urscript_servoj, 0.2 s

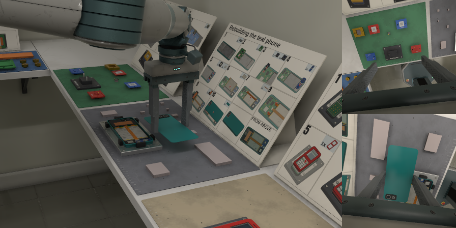R joints 87 43 -98 97 -95 80 -40, 630 -258 882, 1 0 -100, -100 -9 -1, 76. L joints 99 48 -86 111 -80 98 -115, 555 247 1073, 0 0 -100, 0 -100 0, 128. Torso joints 713. Base. Camera 228 -1166 1314, 38 85 -38, 92 -39 4
servoj([1.5142, 0.7527, -1.7145, 1.6988, -1.6503, 1.3883, -0.7029]) # right
rq_move(103) # right
servoj([1.7329, 0.8302, -1.4947, 1.9430, -1.3974, 1.7116, -2.0121]) # left
rq_move(0) # left
set_torso([0.713])
set_base([0.000, 0.000, 0.0000])

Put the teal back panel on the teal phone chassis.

servoj([1.5061, 0.7268, -1.7157, 1.8584, -1.6776, 1.4039, -0.4808]) # right
rq_move(110) # right
set_base([0.000, 0.000, 0.0003])
